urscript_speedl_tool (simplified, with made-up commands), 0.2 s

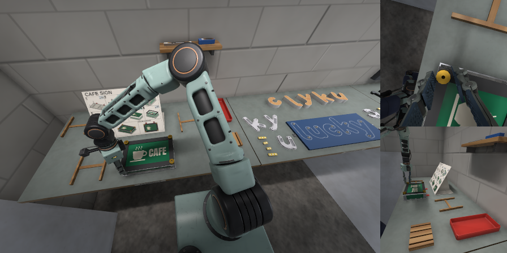R -342 601 240, -13 99 -10, -63 0 78, 34. Base. Head -8 50. Camera 691, 0 77 64, 100 0 0

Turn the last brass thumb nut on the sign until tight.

speedl(in_tool([0.005, 0.001, -0.001, -0.03, -0.55, -0.01]), a=5)
rq_move(193)
set_base([0.000, 0.000, 0.00])
set_head([0.00, 0.00])
